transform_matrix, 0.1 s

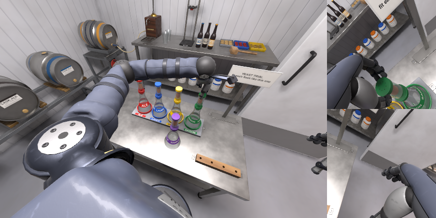R 499 -239 342, 0 0 -100, 100 0 0, 96, tips 15 -12 123, 21 106 124, 4 106 125, -13 107 122, -28 104 102. L 594 166 297, 0 0 -100, -99 -14 0, 35, tips 14 -21 124, 24 -70 125, 5 -71 125, -10 -43 56, -22 -42 51. Head 39 48. Camera 111 49 684, 52 42 -75, 63 -78 0
right matrix: 0.000 1.000 0.000 0.499 1.000 0.000 0.000 -0.239 0.000 0.000 -1.000 0.342; gripper: 0.096; thumb: 0.015 -0.012 0.123; index: 0.021 0.106 0.124; middle: 0.004 0.106 0.125; ring: -0.013 0.107 0.122; little: -0.028 0.104 0.102
left matrix: 0.138 -0.990 0.004 0.594 -0.990 -0.138 0.000 0.166 0.000 -0.004 -1.000 0.297; gripper: 0.035; thumb: 0.014 -0.021 0.124; index: 0.024 -0.070 0.125; middle: 0.005 -0.071 0.125; ring: -0.010 -0.043 0.056; little: -0.022 -0.042 0.051
head: 0.679 0.846

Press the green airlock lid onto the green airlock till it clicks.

left matrix: 0.138 -0.990 0.001 0.593 -0.990 -0.138 0.000 0.165 0.000 -0.001 -1.000 0.296; gripper: 0.039; thumb: 0.014 -0.018 0.124; index: 0.024 -0.074 0.125; middle: 0.005 -0.074 0.125; little: -0.021 -0.041 0.050
head: 0.682 0.845
